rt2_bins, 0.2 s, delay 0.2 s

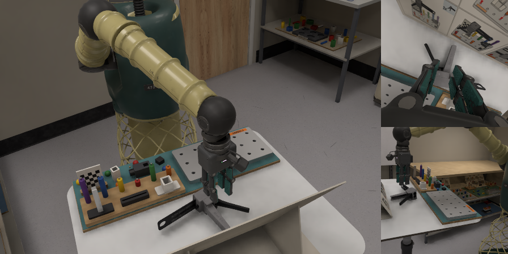R 893 118 115, -1 1 -100, 37 -93 -1, 34. Camera 1524 -30 785, -80 11 -59, 18 98 -6

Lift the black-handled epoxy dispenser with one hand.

0 130 128 126 128 128 128 179
